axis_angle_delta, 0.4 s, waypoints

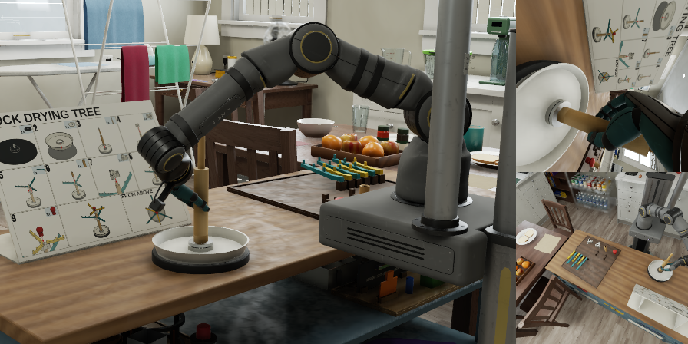R 397 278 107, -16 -72 -68, 98 -22 -1, 23, tips 12 21 104, 17 56 106, 4 57 105. Base. Camera -725 1235 495, 69 -69 -21, -70 -71 2

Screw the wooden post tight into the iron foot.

position: 0.1 0.1 0.0; rotation: -0.05 -0.01 -1.00 17.5; gripper: 0.8; thumb: 0.1 1.3 -0.4; index: 0.0 -1.0 -0.3; middle: 0.0 -0.2 0.0
base: 0.0 0.0 0.0
